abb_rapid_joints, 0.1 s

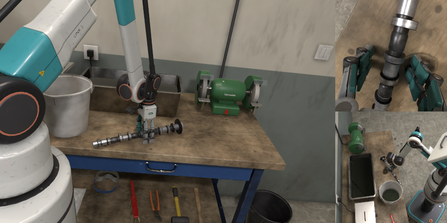R joints -15 52 162 0 90 36, 562 144 23, 0 0 -100, 36 93 0, 70. Torso joints 280. Camera -55 -505 632, 66 58 -48, 69 -71 11
MoveAbsJ [-15.1,52.3,162.2,0.1,89.6,36.1], vmax, fine, tool0;
g_MoveTo 69.8;
Set_torso [280.2];

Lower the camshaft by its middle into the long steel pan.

MoveAbsJ [-15.1,52.2,162.2,0.0,89.7,35.6], vmax, fine, tool0;
g_MoveTo 29.7;
